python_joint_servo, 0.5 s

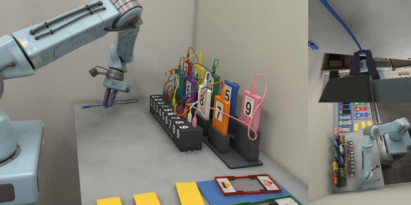R joints -18 64 50 87 -63 91 11, 396 367 850, -35 -29 -89, 63 -78 0, 14. Torso joints 522. Base. Camera 254 -732 1212, 27 91 -31, 96 -27 3
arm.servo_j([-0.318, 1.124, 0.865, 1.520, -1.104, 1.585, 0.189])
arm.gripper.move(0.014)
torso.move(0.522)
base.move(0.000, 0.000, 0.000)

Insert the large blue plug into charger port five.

arm.servo_j([-0.107, 0.965, 0.931, 1.766, -1.151, 1.202, 0.543])
arm.gripper.move(0.000)
